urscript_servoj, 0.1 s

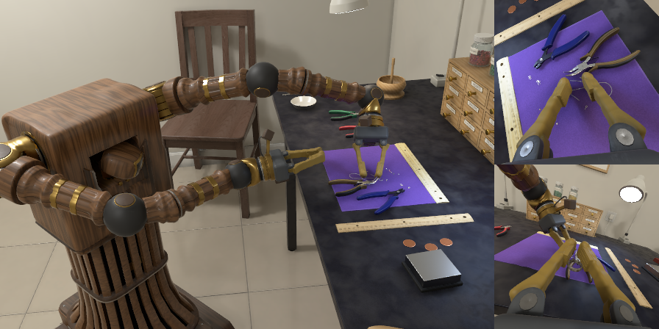R joints 78 -16 88 67 150 -35 -74, 525 329 843, 64 76 12, 76 -64 0, 4. L joints 111 20 -41 45 78 -86 69, 616 438 771, 38 -60 -71, -84 -55 1, 20. Torso joints 142. Camera 1104 -553 1434, -59 63 -50, 75 66 -6
servoj([1.3569, -0.2803, 1.5418, 1.1687, 2.6248, -0.6124, -1.2970]) # right
rq_move(244) # right
servoj([1.9395, 0.3497, -0.7156, 0.7767, 1.3558, -1.4938, 1.1978]) # left
rq_move(204) # left
set_torso([0.142])

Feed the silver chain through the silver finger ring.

rq_move(249) # right
servoj([1.9394, 0.3498, -0.7152, 0.7711, 1.3552, -1.4950, 1.2025]) # left
